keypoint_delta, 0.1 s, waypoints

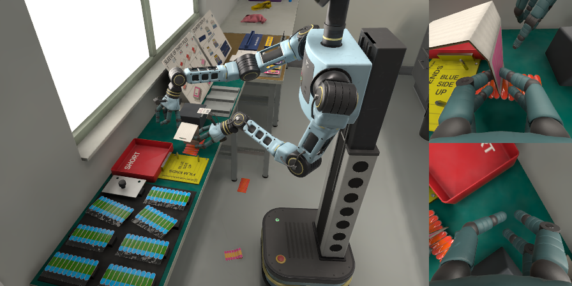R -245 804 1225, -33 93 -14, -66 -12 74, 12, tips 18 2 126, 19 30 131, -19 11 131, -19 -73 128. L -104 833 1131, -87 48 13, 18 6 98, 0, tips 19 3 129, 19 -8 130, -19 -21 132, -19 22 131. Base. Camera 1675, -2 60 80, 100 3 0

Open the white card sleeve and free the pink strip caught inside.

R499499500500500504506502498t500500500i500500500m500500500r500499499 L506505503493490496494488496t499478486i500538467m500499500r500500501 B500500500
